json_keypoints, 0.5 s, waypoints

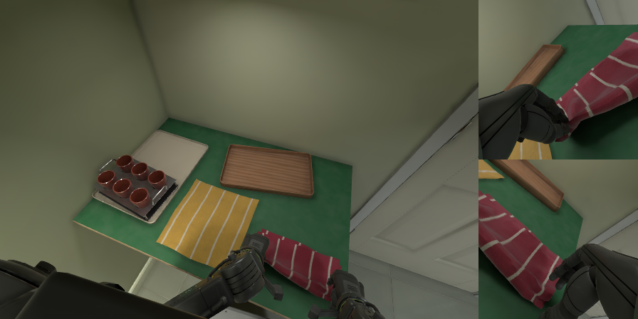R 276 -191 52, 1 0 -100, 99 -15 1, 37, tips 8 0 104, 18 52 108, 3 46 105, -8 34 52, -18 33 47. L 312 8 52, 2 -1 -100, -99 15 -2, 0, tips 14 -34 104, 19 -44 105, 7 -42 105, -9 -36 47, -18 -35 43. Base. Head 14 50. Camera 126 18 684, 63 16 -76, 25 -97 0
{"right": {"points": [274.4, -190.8, 171.9, 247.9, -186.8, 51.6, 303.8, -195.3, 52.3], "thumb": [7.6, -0.2, 104.3], "index": [18.1, 51.9, 107.8], "middle": [3.4, 45.9, 105.4], "ring": [-8.2, 34.2, 52.1], "little": [-18.0, 33.2, 46.9]}, "left": {"points": [309.5, 8.4, 171.8, 301.9, 9.2, 51.6, 321.6, 6.2, 52.0], "thumb": [14.0, -34.2, 104.4], "index": [19.2, -44.3, 105.0], "middle": [7.0, -42.3, 105.4], "ring": [-8.9, -36.0, 46.9], "little": [-18.1, -34.7, 42.5]}, "base": [0.0, 0.0, 0.000], "head": [0.251, 0.869]}

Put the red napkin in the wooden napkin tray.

{"right": {"points": [277.2, -188.0, 161.4, 252.6, -183.9, 41.1, 304.6, -192.3, 41.7], "thumb": [7.7, 1.0, 104.3], "index": [17.8, 48.6, 106.3], "middle": [3.3, 45.9, 105.4], "ring": [-7.5, 34.2, 52.3], "little": [-17.8, 33.3, 46.7]}, "left": {"thumb": [14.9, -51.8, 97.1], "index": [17.7, -36.8, 102.0], "middle": [4.5, -33.2, 100.3], "ring": [-9.1, -36.2, 46.5], "little": [-17.5, -34.0, 43.2]}, "base": [0.0, 0.1, 0.000]}
